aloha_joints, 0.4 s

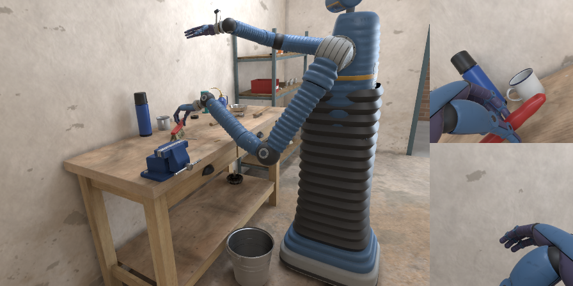R joints 99 22 -80 97 -154 61 -32, 844 164 1454, 54 80 -26, 84 -53 11, 116, tips 15 -27 139, 23 111 142, 6 111 142, -11 111 137. L joints 24 20 -11 104 -6 -66 42, 840 334 946, 47 2 -88, -81 -39 -44, 20, tips 14 -21 145, 22 -58 141, 4 -55 143, -10 -56 138. Torso joints 462. Camera -221 1550 1340, 53 -78 -32, -84 -54 -6
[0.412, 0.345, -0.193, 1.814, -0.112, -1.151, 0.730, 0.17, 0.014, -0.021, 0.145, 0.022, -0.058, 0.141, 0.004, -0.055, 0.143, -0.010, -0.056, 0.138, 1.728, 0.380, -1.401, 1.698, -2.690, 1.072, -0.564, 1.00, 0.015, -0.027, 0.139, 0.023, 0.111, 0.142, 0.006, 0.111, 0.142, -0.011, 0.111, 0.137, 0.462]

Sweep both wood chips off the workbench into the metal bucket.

[0.261, 0.354, -0.194, 2.045, -0.162, -1.249, 0.755, 0.04, 0.013, -0.062, 0.139, 0.020, -0.043, 0.135, 0.005, -0.036, 0.133, -0.010, -0.048, 0.134, 1.727, 0.380, -1.401, 1.698, -2.692, 1.071, -0.564, 1.00, 0.015, -0.027, 0.139, 0.023, 0.111, 0.142, 0.006, 0.111, 0.142, -0.011, 0.111, 0.137, 0.463]
